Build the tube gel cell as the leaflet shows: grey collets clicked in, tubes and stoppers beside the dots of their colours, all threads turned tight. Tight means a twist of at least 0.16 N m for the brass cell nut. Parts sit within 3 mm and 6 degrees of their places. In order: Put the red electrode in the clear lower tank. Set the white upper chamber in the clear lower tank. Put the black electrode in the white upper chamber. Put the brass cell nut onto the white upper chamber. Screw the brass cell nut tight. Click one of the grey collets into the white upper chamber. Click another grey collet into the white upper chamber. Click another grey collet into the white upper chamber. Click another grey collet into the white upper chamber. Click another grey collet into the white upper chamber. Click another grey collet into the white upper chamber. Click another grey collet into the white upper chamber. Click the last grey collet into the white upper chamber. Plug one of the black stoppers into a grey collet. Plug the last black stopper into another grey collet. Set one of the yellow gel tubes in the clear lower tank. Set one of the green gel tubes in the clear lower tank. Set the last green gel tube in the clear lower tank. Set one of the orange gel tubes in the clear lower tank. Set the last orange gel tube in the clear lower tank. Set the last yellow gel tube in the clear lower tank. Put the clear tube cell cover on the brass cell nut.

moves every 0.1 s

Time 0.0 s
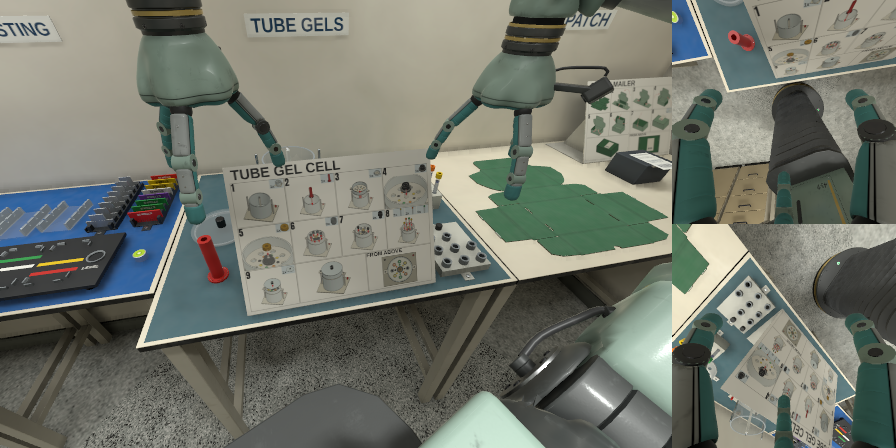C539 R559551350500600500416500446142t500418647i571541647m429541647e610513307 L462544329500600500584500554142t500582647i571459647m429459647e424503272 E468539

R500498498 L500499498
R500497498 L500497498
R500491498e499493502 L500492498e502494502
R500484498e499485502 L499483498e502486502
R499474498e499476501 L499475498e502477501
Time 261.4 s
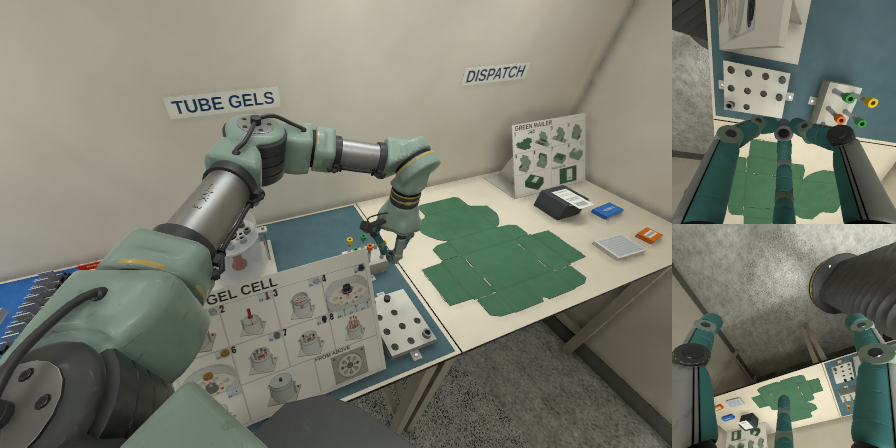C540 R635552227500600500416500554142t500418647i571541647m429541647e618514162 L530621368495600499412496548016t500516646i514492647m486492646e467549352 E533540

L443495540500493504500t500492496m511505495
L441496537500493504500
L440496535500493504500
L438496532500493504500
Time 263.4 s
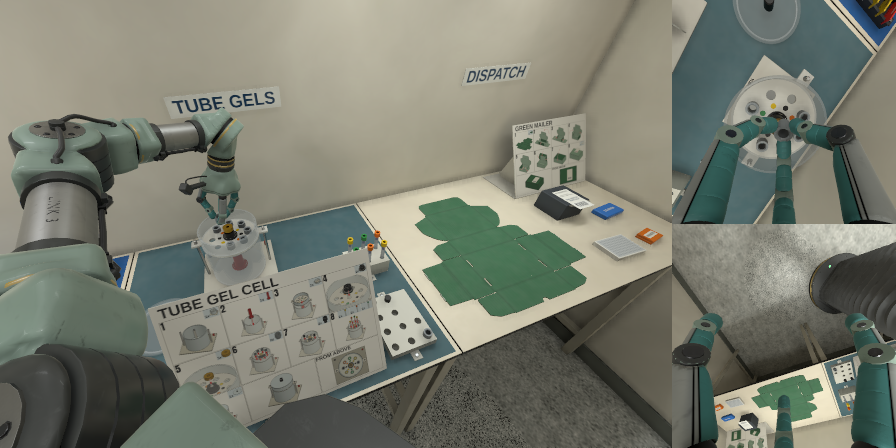C540 R636551227500600500416500554142t500418647i571541647m429541647e619514162 L419617395473596494404474508016t500515646i514492647m486492646e406546337 E533540

L465509496
L479510497
hold
L497502499
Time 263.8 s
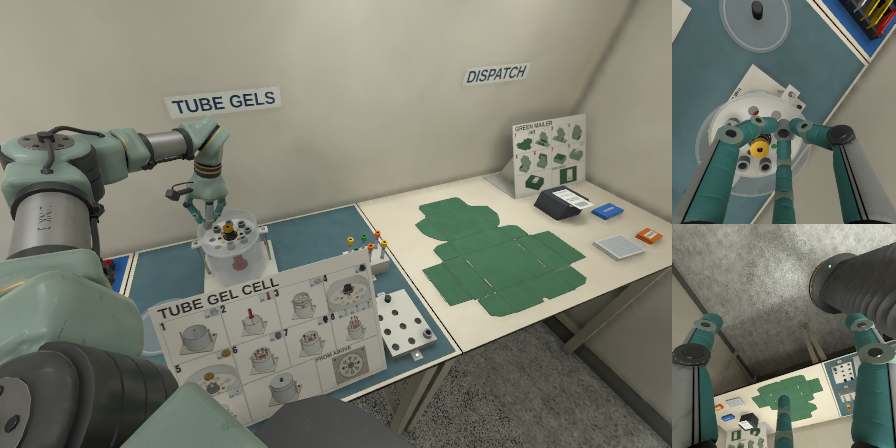C540 R636551227500600500416500554142t500418647i571541647m429541647e619514162 L412620394472596493404472506016t500515646i514492647m486492646e403549334 E533540

hold
hold
hold
Lm512505494
hold
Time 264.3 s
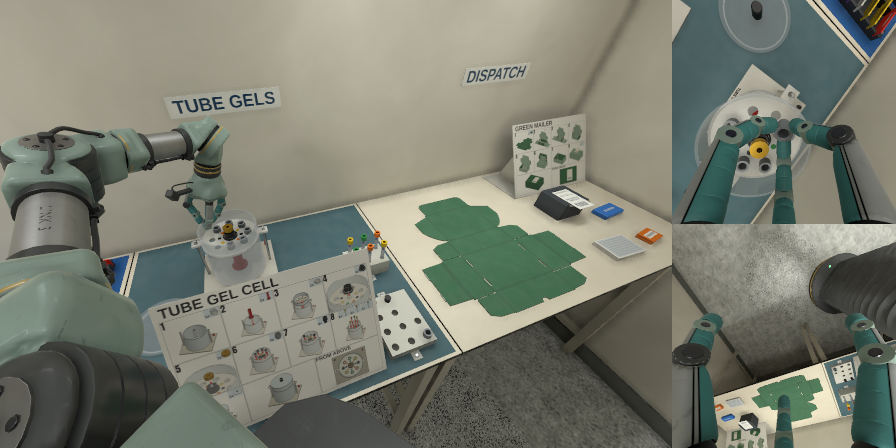C540 R636551227500600500416500554142t500418647i571541647m429541647e619514162 L412620395472596494404472506016t500515646i514492647m486491646e402549334 E533540

L501499498
hold
hold
hold
L500504498
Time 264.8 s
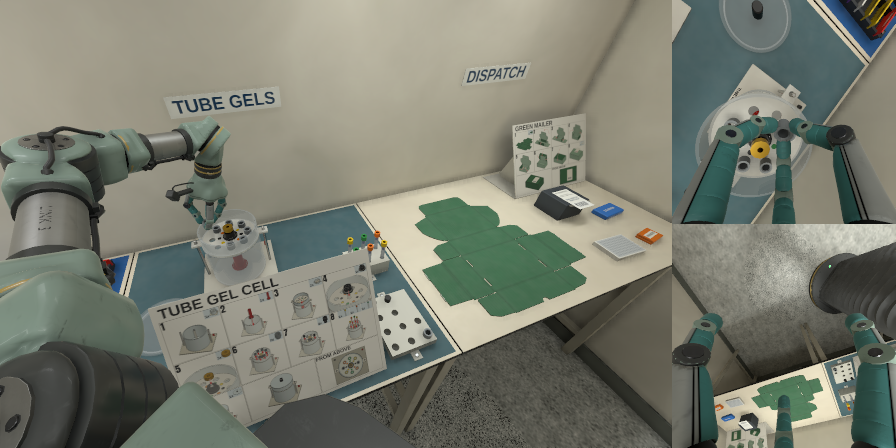C540 R636551227500600500416500554142t500418647i571541647m429541647e619514162 L412621394471596494404472506016t500515646i514492647m486491646e402549334 E533540

L500510498
L500518497
L500523497
L500522498
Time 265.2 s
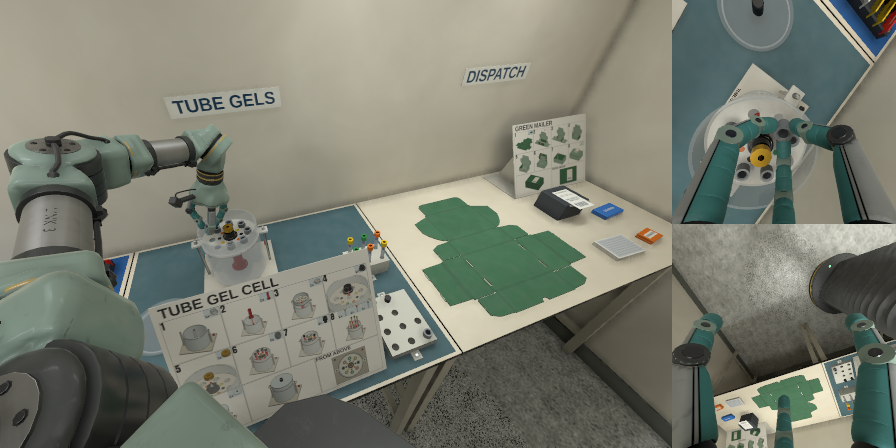C540 R636551227500600500416500554142t500418647i571541647m429541647e619514162 L412626394471596493404472506016t500515646i514492647m486491646e403551335 E533540

L500518498
L500512499
L500508499
L502504499
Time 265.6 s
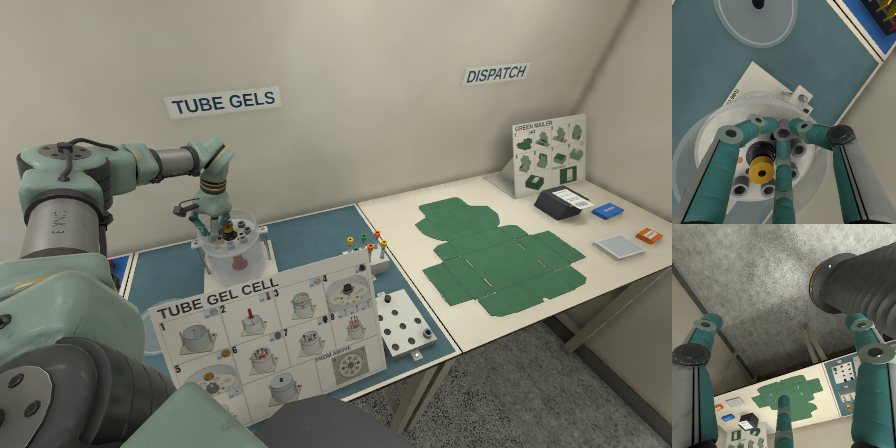C540 R636551227500600500416500554142t500418647i571541647m429541647e619514162 L412632394471596493404472506016t500515646i514492647m486491646e404553336 E533540

L502502499
L502502499
L500502499
Lt500493497i487505493
